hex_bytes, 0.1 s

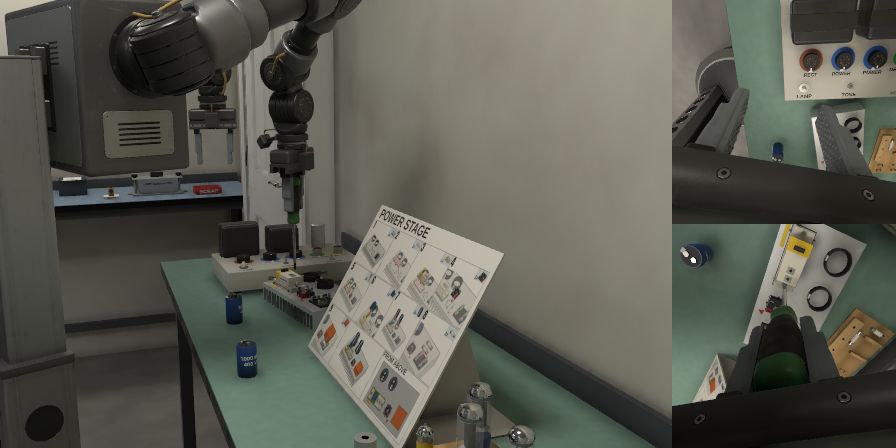R -94 256 1515, 0 100 0, 45 0 89, 29. L -295 179 1730, 0 100 0, 100 0 8, 60. Base. Camera 490, 0 19 98, 100 1 0

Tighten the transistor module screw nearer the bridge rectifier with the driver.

7FF7FF84A80380073EFF280080080080080080073C800800800
